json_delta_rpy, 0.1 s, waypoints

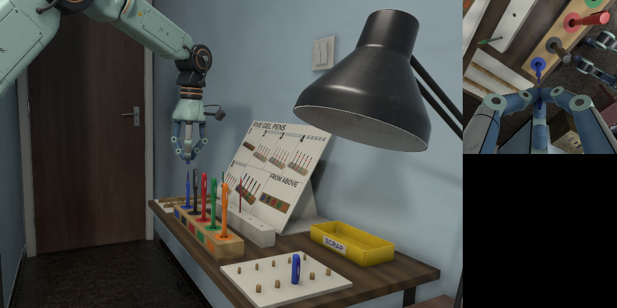R 504 106 180, -4 3 -100, -100 6 4, 4, tips 0 -10 146, 8 5 147, -9 5 146. Base. Camera 31 -698 309, 60 79 -13, 79 -61 2

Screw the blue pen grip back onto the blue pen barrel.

{"arm": {"position": {"x": 0.0, "y": 0.0, "z": -7.8}, "grip": 0.00, "thumb": {"thumb_x": -1.0, "thumb_y": 11.8, "thumb_z": -6.2}, "index": {"index_x": -11.0, "index_y": -7.8, "index_z": -6.5}, "middle": {"middle_x": 15.0, "middle_y": -10.0, "middle_z": -10.0}}}
